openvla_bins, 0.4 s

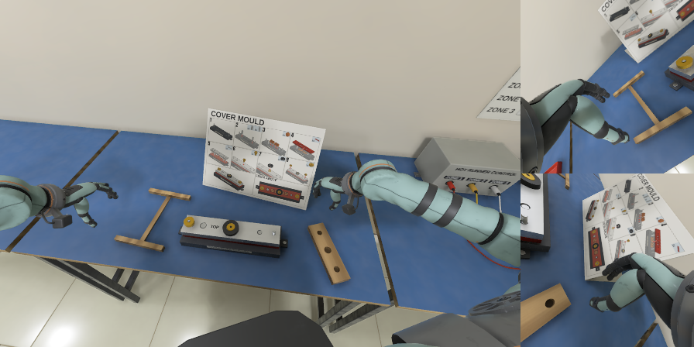R 195 82 657, -1 68 73, -57 -60 56, 44, tips 13 11 104, 20 68 105, 5 68 105. L -402 90 554, 4 65 76, -12 76 -64, 70, tips 13 2 104, 20 -81 105, 5 -81 106. Base. Head -16 45. Camera 649, 1 -67 -74

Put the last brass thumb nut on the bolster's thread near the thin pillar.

176 99 173 129 112 112 142 128 128 128 128 128 128 128 128 128 128 128 128 128 128 128 220 128 128 128 128 128 128 128 128 128 128 128 128 128 128
